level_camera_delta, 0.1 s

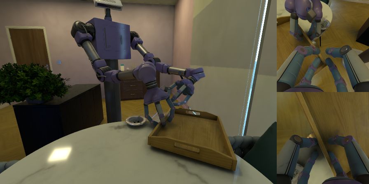R 118 302 616, 28 95 -16, -4 -15 -99, 50, tips 0 -35 179, 34 0 179, 0 35 179, -34 0 179. L 206 243 772, -72 57 -39, -69 -58 44, 30, tips 0 25 179, 25 0 179, 0 -25 179, -25 0 179. Camera 1081, -1 23 97, 100 3 0

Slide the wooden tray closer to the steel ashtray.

R498500498502509498498t500500499i500499500m495500499r500500500 L500500500500500500501t500500500i500500501m500500501r500500501
